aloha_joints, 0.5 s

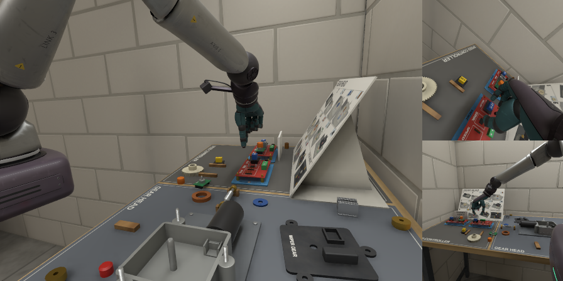R joints 74 57 58 87 -22 33 -45, 565 -256 102, 2 2 -100, 94 34 3, 22, tips 15 21 125, 16 72 125, 6 43 73, -10 41 63, -22 40 56. Torso joints 707. Camera -50 -573 263, 79 57 -22, 57 -82 -7
[1.292, 0.990, 1.008, 1.526, -0.376, 0.573, -0.793, 0.23, 0.015, 0.021, 0.125, 0.016, 0.072, 0.125, 0.006, 0.043, 0.073, -0.010, 0.041, 0.063, -0.022, 0.040, 0.056, 0.707]

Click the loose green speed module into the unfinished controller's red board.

[1.627, 0.939, 1.164, 1.937, -0.404, 0.541, -1.003, 0.22, 0.015, 0.021, 0.124, 0.015, 0.072, 0.125, 0.006, 0.043, 0.073, -0.010, 0.041, 0.066, -0.021, 0.040, 0.059, 0.708]
